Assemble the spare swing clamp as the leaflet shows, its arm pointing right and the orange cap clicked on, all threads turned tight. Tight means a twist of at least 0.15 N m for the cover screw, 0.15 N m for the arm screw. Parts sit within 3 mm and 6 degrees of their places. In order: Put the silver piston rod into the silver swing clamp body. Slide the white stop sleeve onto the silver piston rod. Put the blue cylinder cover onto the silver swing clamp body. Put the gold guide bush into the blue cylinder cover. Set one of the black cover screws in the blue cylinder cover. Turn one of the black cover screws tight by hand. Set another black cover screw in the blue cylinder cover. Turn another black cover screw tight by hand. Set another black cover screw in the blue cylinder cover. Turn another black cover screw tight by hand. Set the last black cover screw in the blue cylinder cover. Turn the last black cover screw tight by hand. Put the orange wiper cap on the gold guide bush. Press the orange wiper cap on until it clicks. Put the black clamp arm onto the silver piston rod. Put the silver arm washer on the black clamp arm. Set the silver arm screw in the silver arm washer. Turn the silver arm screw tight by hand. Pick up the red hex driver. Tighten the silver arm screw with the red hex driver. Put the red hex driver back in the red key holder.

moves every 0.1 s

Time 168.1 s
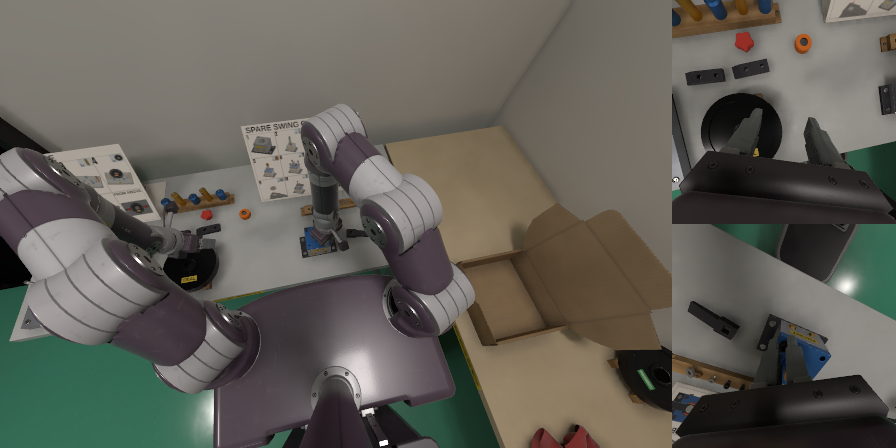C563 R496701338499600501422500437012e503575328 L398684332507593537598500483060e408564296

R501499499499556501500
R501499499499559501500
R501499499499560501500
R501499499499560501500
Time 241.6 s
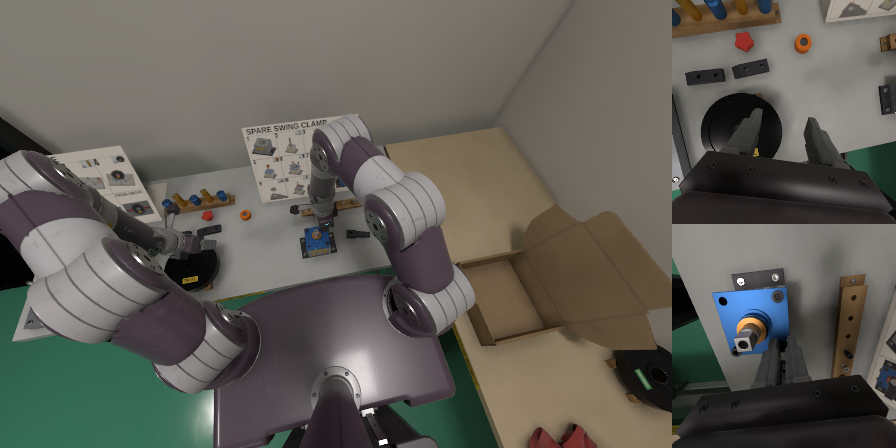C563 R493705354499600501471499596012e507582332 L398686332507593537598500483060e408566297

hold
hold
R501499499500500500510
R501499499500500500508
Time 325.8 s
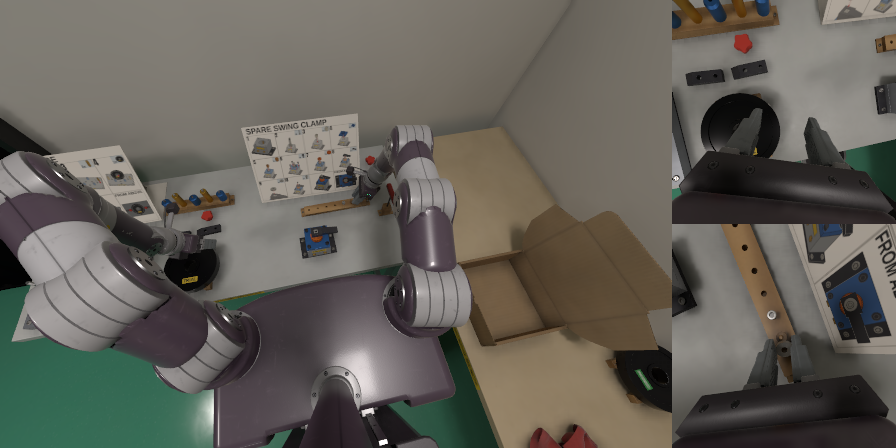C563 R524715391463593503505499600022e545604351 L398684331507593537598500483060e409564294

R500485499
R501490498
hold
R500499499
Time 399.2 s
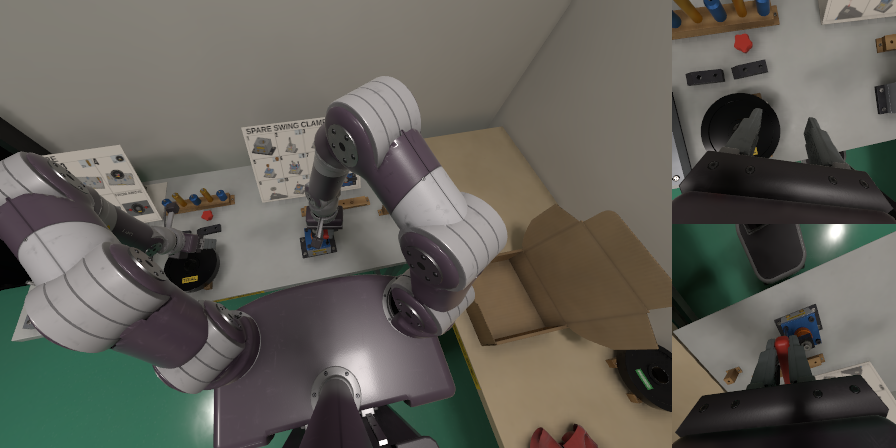C563 R495673333500600501400500506017e513552309 L398684332507593537598500483060e410564295

R498500500500516501500
R498500501500516501500
R498501500501517501500
R499501500501517501500
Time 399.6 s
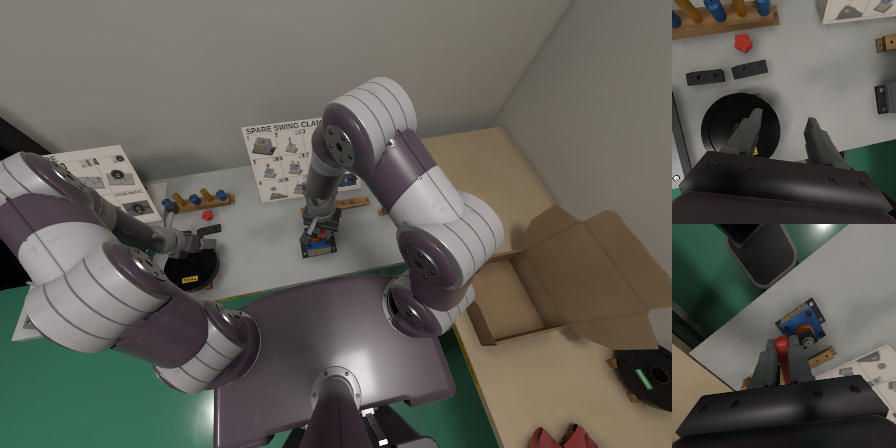C563 R494673333500600500404500529017e513553310 L399684332507593537598500483060e410564295

R499501500501517501500
R501499500500499500500
R503499500500493500500
hold
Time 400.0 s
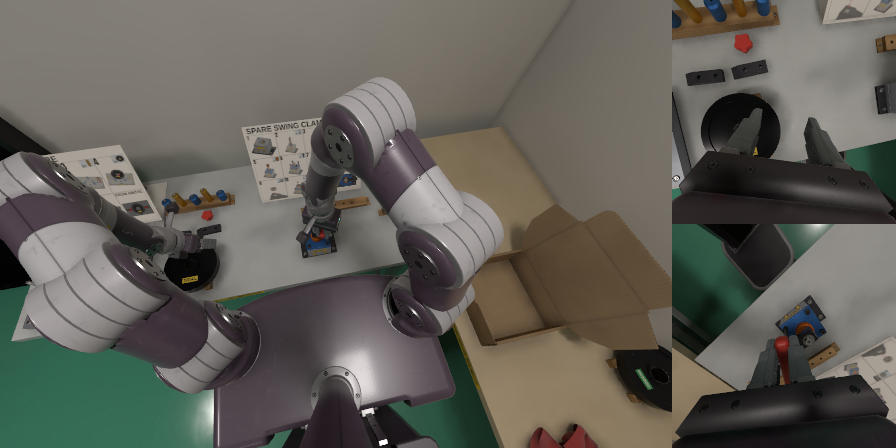C563 R494673333500600500406500533017e513552310 L399684332507593537598500483060e410564295

hold
hold
R502499499501497500500
R503500498501494500500
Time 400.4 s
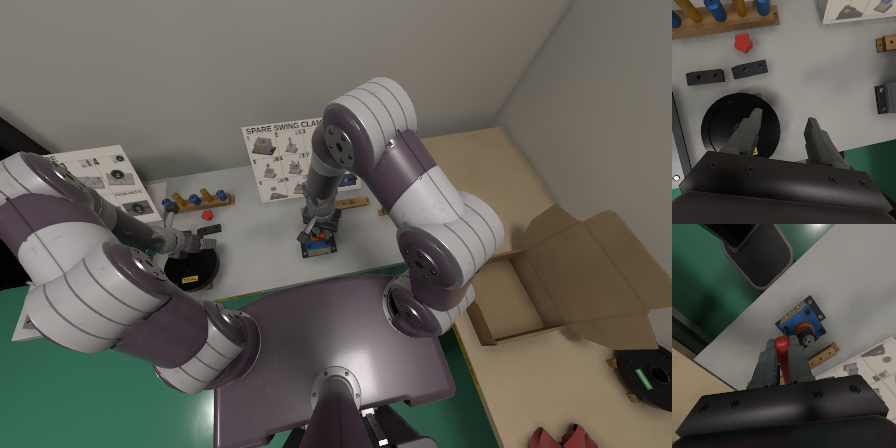C563 R494673333499600501405499532017e513552310 L399684332507593537598500483060e410564295

R502500498501495500500
R502498499
R501493499
R501486500500499500500
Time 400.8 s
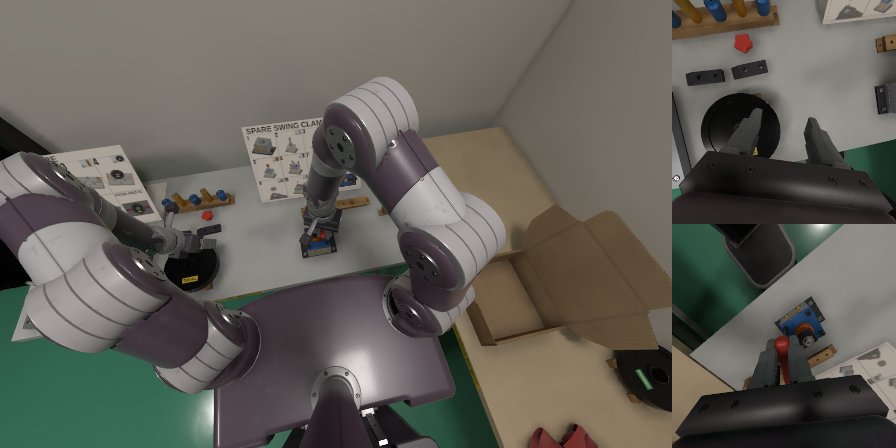C563 R494672333499600501404499528017e514552309 L399684332507593537598500483060e410564295

R499475502500494499500
R497467504499488499500
R494464508499476500500
R491468510500467500500
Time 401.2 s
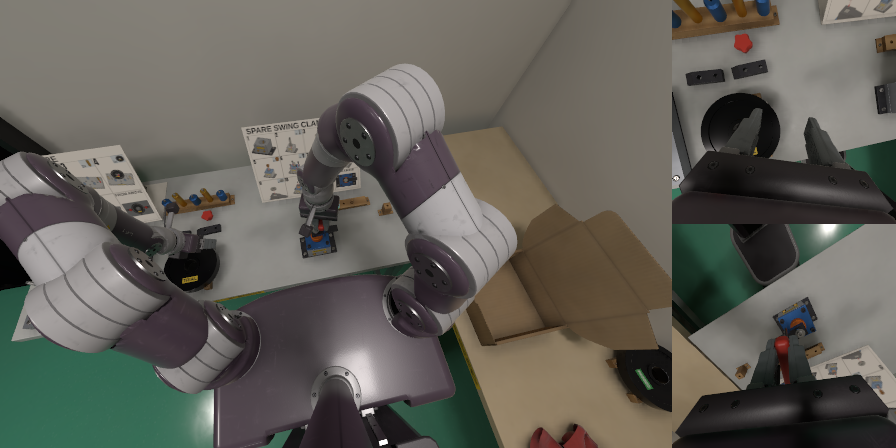C563 R493660335500600501400499509017e518545304 L399684332507593537598500483060e410564295

R489479511500465499500
R490490511500469499500
R495502507500480500500
R500508503500491501500
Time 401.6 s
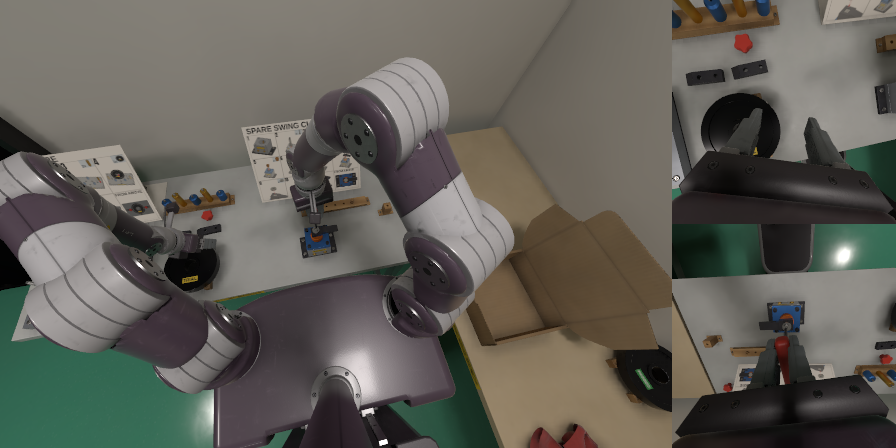C563 R489655339500600501405500467017e517544304 L399684332507593537598500483060e410564295

R501507500
hold
hold
hold
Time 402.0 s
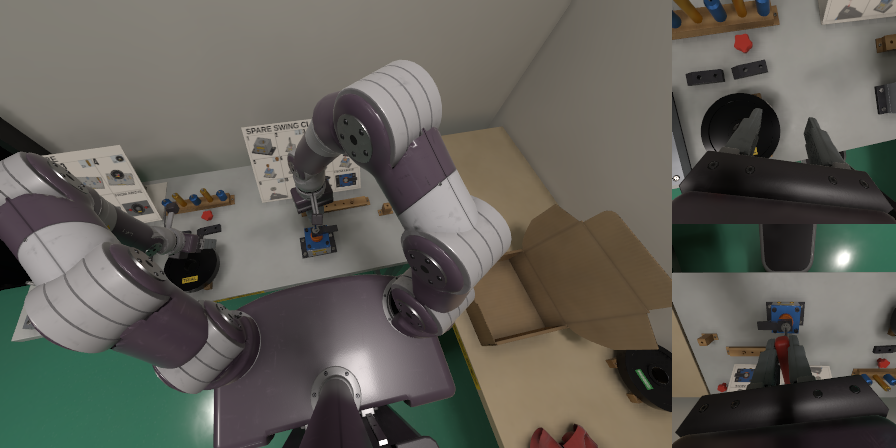C563 R489657339500600501406500465017e516545305 L399684332507593537598500483060e410564295

hold
R501501499
R502502499
R502503499
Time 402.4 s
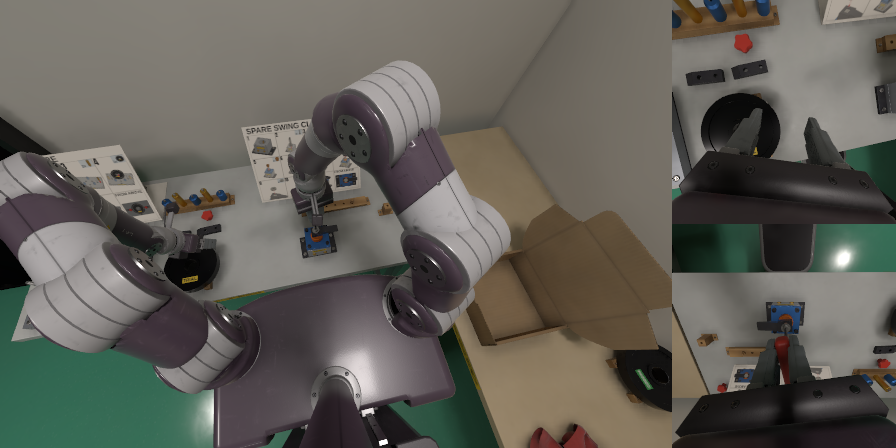C563 R489658339500600501406500465017e516546305 L399684332507593537598500483060e410564295

R501504499500501500500
R500503499500506500500
R499503499500513500500
R498502499500516500500
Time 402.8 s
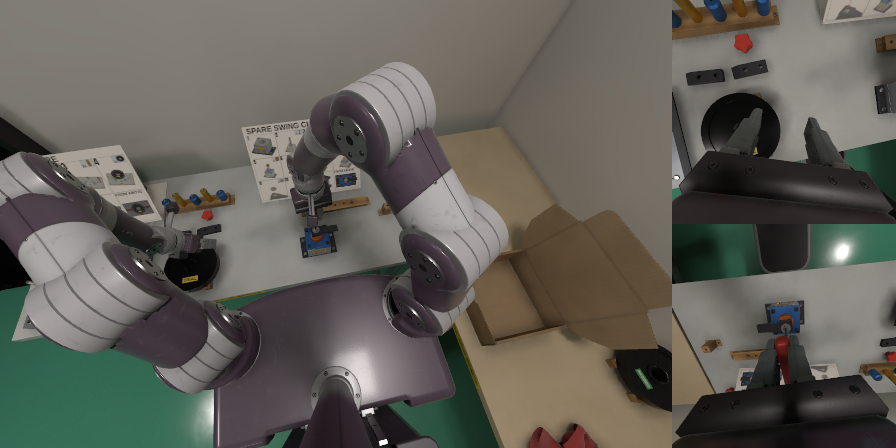C563 R488659340500600501403500477017e515546307 L398684332507593537598500483060e410564295

R498502499500517500500
R498501499500517500500
R499500499500516501500
R499499498501516501500
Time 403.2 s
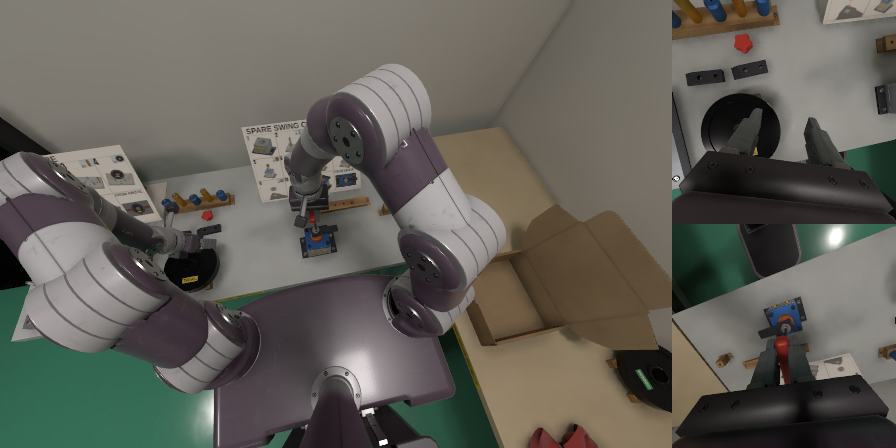C563 R487659339500600500400500500017e515547306 L399684332507593537598500483060e410564294

R498500499501517500500
R498501499501516500500
R498501500500516500500
R498502500500516500500
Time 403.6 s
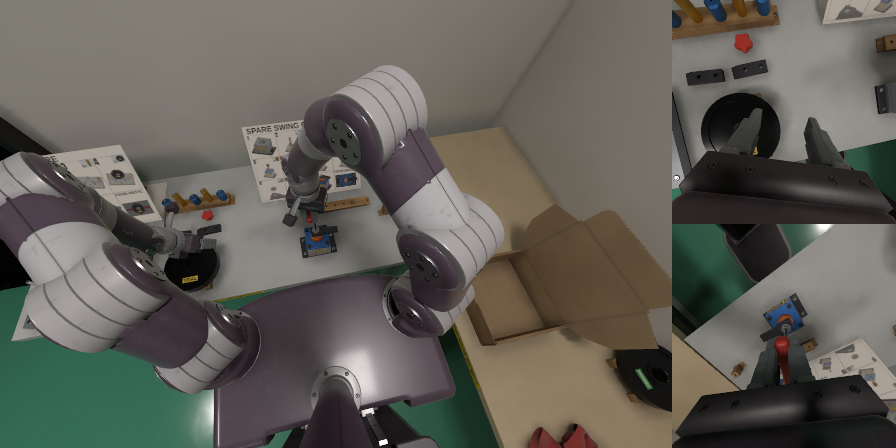C563 R485659340500600501403500524017e514547307 L399684332507593537598500483060e410564295

R498502501500517500500
R499501501500517501500
R499501501500517501500
R498502500501517500500
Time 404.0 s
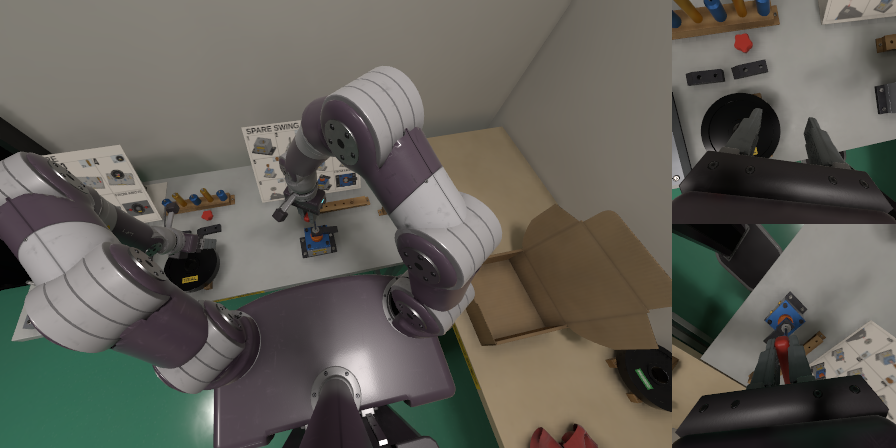C563 R484659340500600500411500546017e513548307 L399684332507593537598500483060e410564295

R498502500501516500500
R500501501500513501500
R501501501500509501500
R500501501500507500500
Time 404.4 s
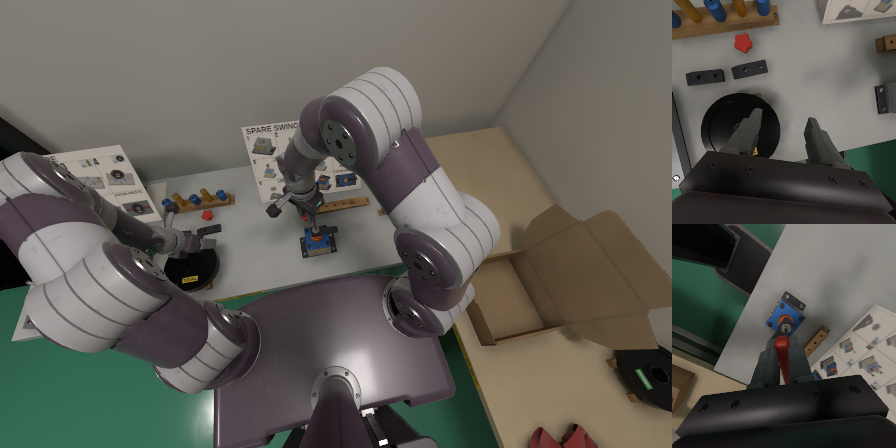C563 R483659340500600501420500560017e512548307 L399684332507593537598500483060e410564295

R501501501500506500500
R502501499501506501500
R502501499501506501500
R501501501500506500500
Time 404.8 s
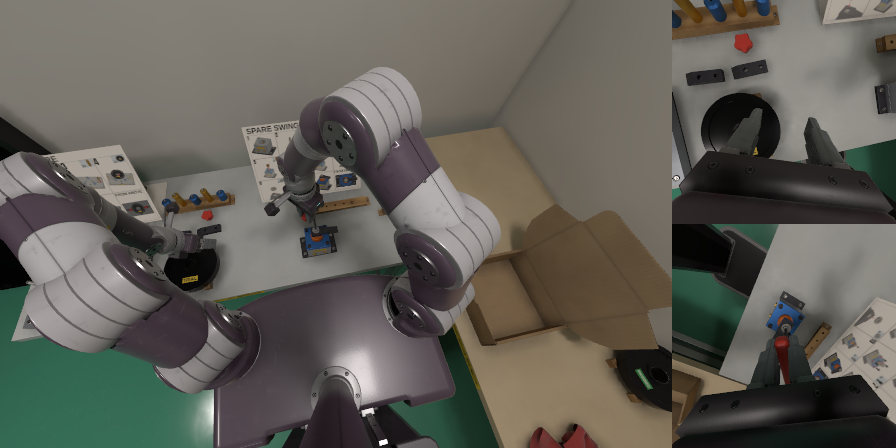C563 R483659340500600501424499565017e512548307 L399684332507593537598500483060e410564295

R501501501500507500500
R501501501500507500500
R501501501500506500500
R501501501500506500500
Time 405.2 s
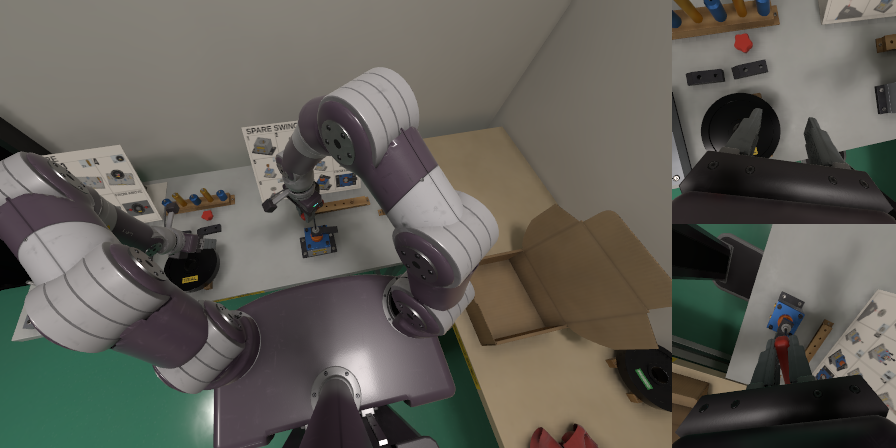C563 R482659341500600500430500571017e512548308 L399684332507593537598500483060e410564295

R501501500501506500500
R501502500501507500500
R501501501500507500500
R501501501500506500500
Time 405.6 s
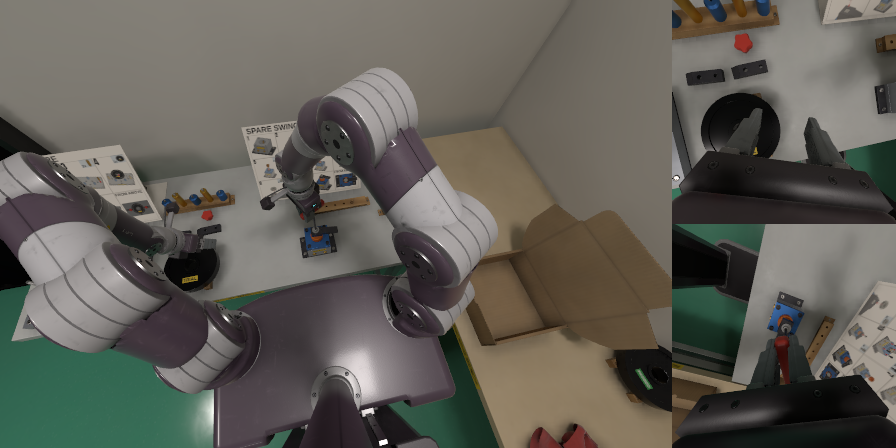C563 R482659341500600500436500577017e512549308 L399684332507593537598500483060e410564295

R501501500501506500500
R501501500501507500500
R501501501500507500500
R501502501500507500500
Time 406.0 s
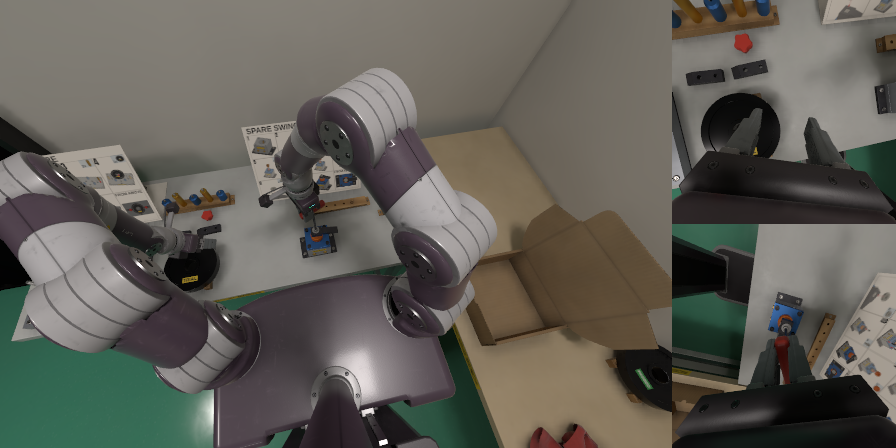C563 R482659342500600500442500582017e512549308 L399684332507593537598500483060e410564295

R501502500501506500500
R502501500501506501500
R502501501500507501500
R501501501500507500500
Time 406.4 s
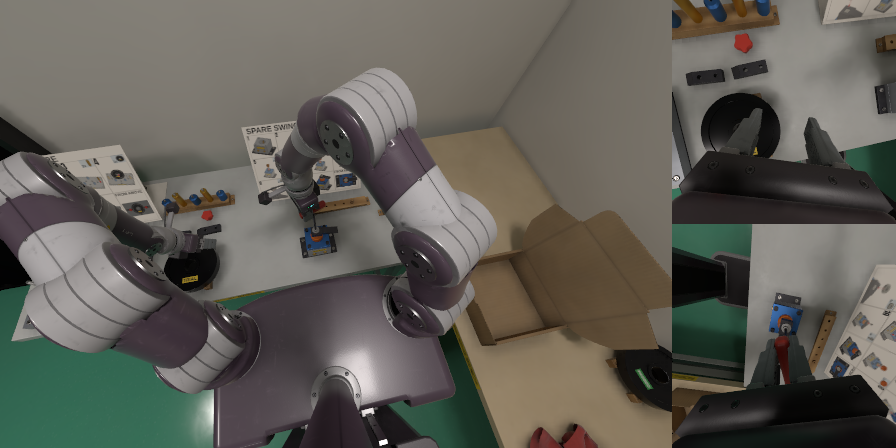C563 R482659342500600501449499586017e512549308 L399684332507593537598500483060e410564295

R501502501500507500500
R501502500501507500500
R501501500501507500500
R501501501500507500500
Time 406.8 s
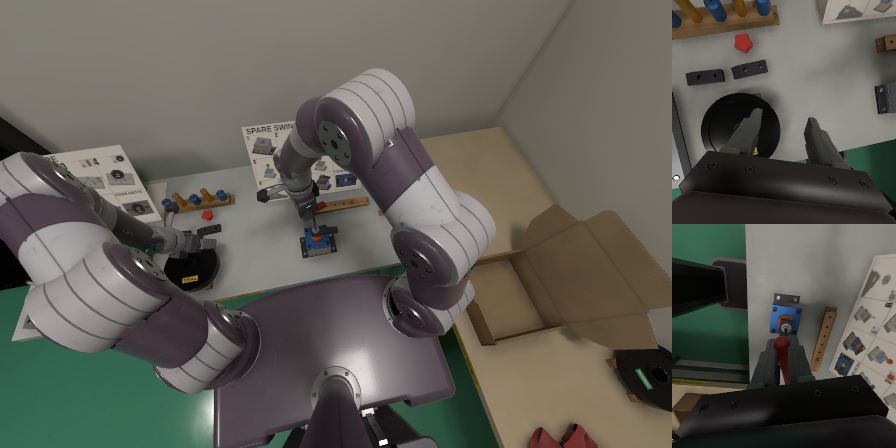C563 R481659342500600501456499590017e511549308 L399684332507593537598500483060e410564295

R501499500500500500500
hold
hold
hold
hold
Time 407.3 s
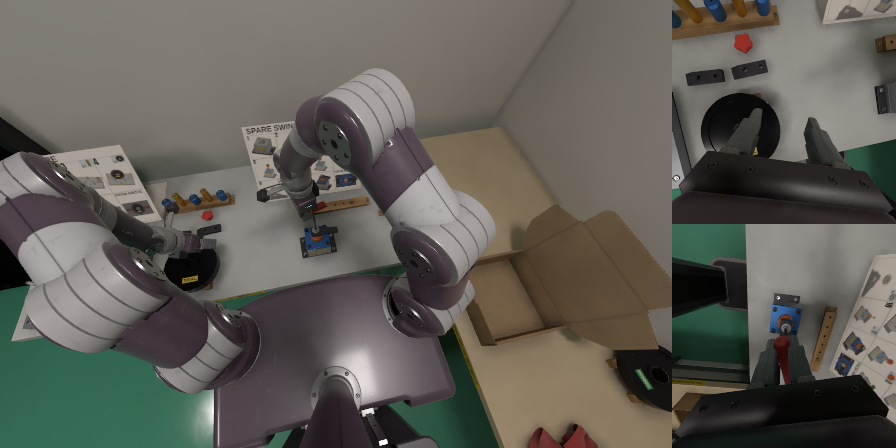C563 R481659342500600501455500589017e511549308 L399684332507593537598500483060e410564295

R502499497501493500500
R503499497500485500500
R503499496500482500500
R504499496500483500500
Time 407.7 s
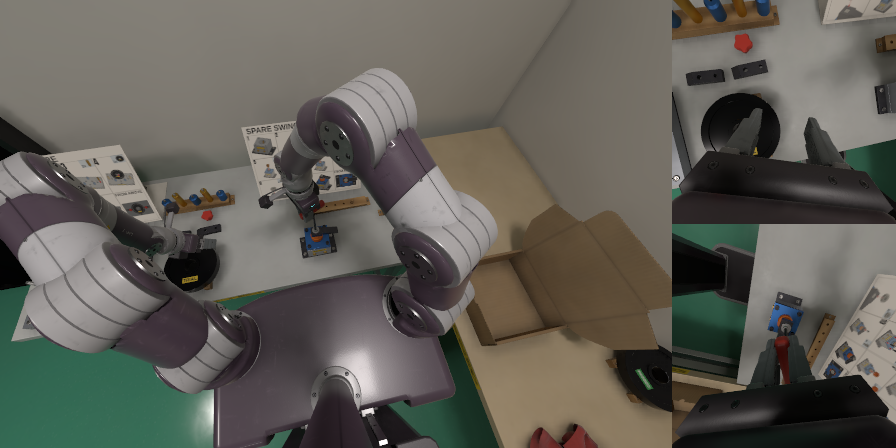C563 R482659341500600501438499579017e512549307 L399684332507593537598500483060e410564295

R503499497500486500500
R503499498500490500500
R502499498500495500500
hold
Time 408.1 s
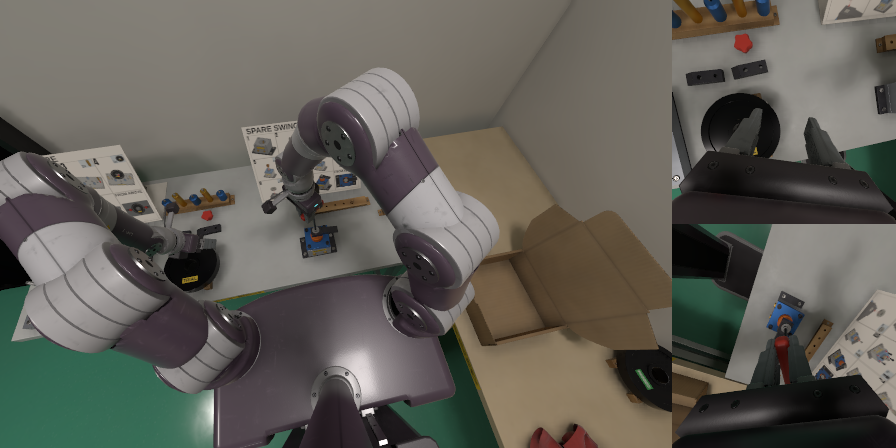C563 R482659340500600501429499570017e512548307 L399684332507593537598500483060e410564295

R501499500500503500500
R500499500500507500500
hold
R501499500500502500500
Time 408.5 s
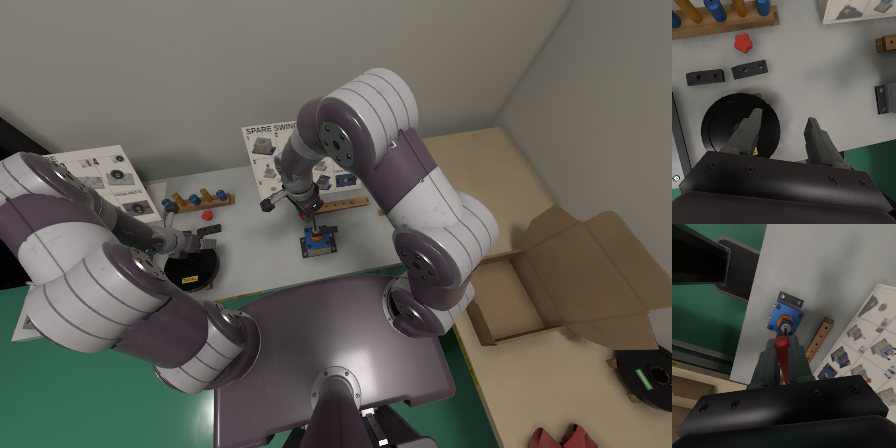C563 R482659341500600501433499574017e512548307 L399684332507593537598500483060e410564295

hold
hold
R503493500500499500500
R508488502500497500500
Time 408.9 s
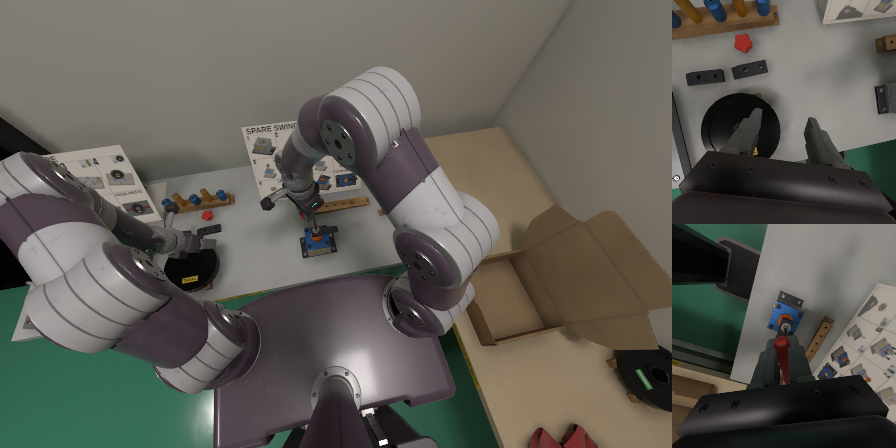C563 R483658341500600501433500574017e512548307 L399684332507593537598500483060e410564294

R522490509500492500500
R537497515500487500500
R546506520500483500500
R550511523500481500500
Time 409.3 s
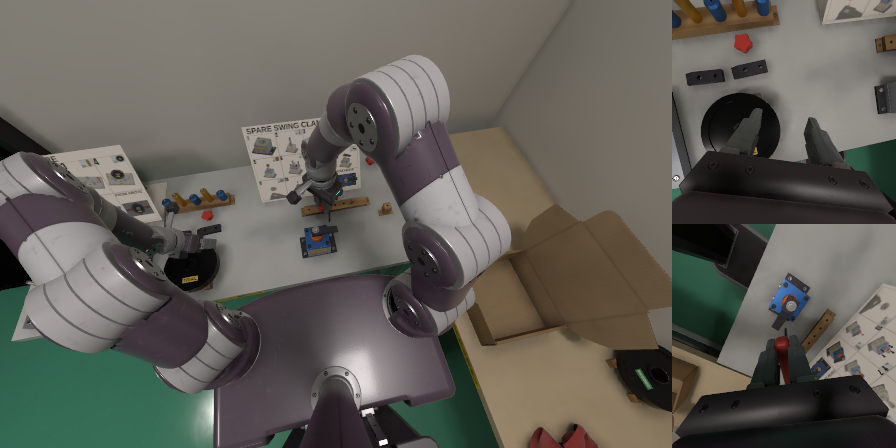C563 R497658348499600500419499559017e519546309 L399684332507593537598500483060e410564295

R551514523500480499500
R551515522501480499500
R551515522501480499500
R552515523501480499500
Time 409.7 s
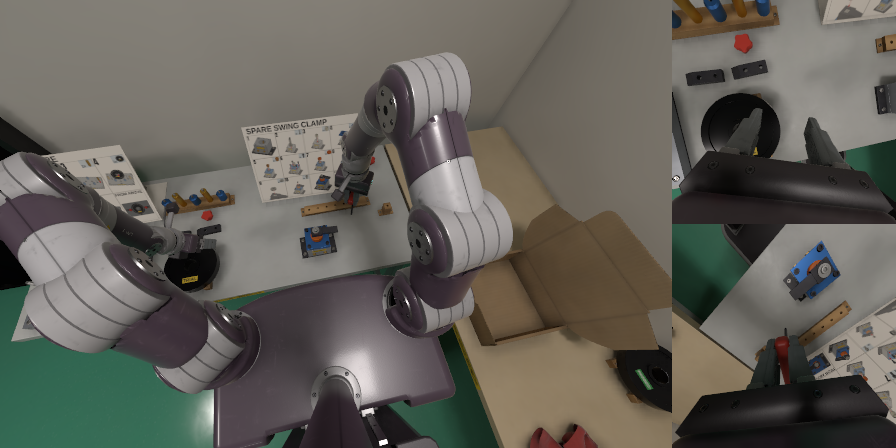C563 R518664357499600500406499534017e529549317 L399684332507593537598500483060e410564294

R552514523501480499500
R552515523501480499500
R551515523501480499500
R550515523501480499500
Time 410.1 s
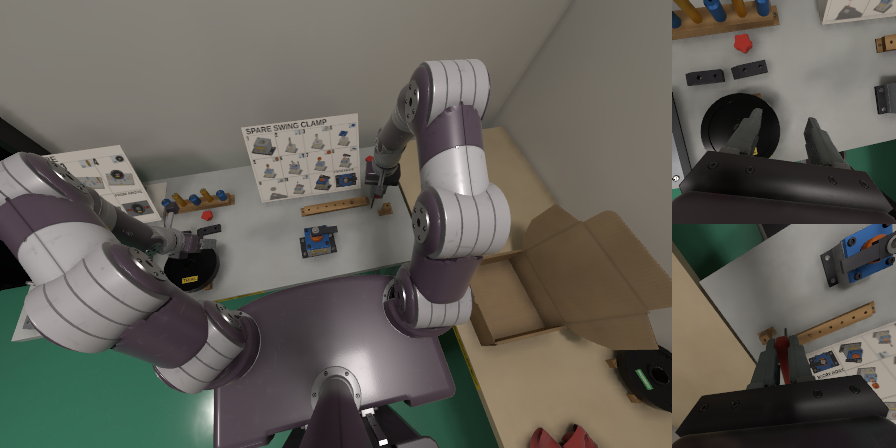C563 R540671367499600500400499505017e540555326 L398684332507593537598500483060e410564294

R547514521501481499500
R543512520500484499500
R532508515500488499500
R520505509501492499500
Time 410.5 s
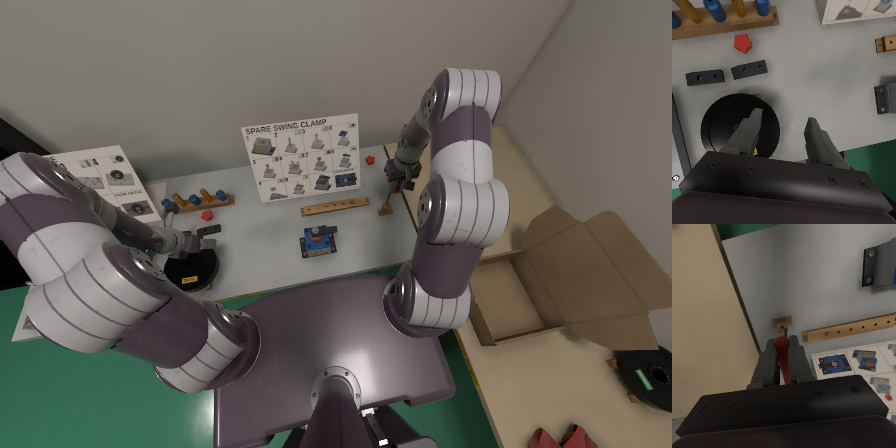C563 R555675374499600500401499484017e549562332 L398684331507593537598500483060e409564294

R509502503
R503500500
hold
hold
hold
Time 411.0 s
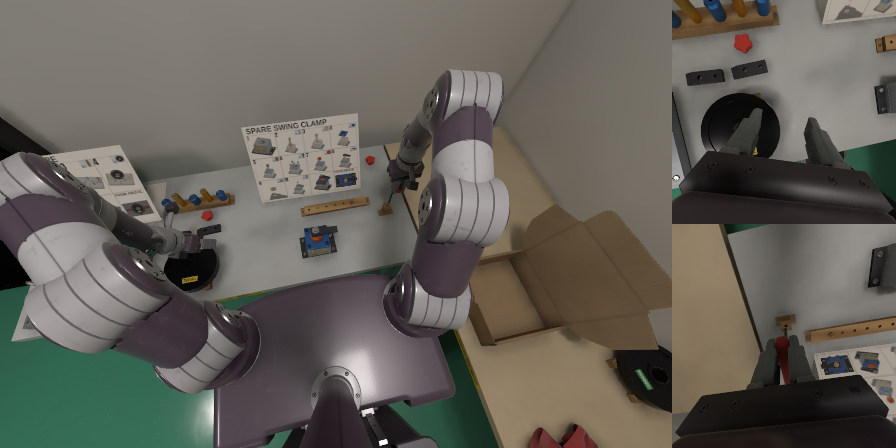C563 R557676375500600501402500483017e551563332 L398684332507593537598500483060e410564294

hold
R500499499
R499499499
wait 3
R500500499
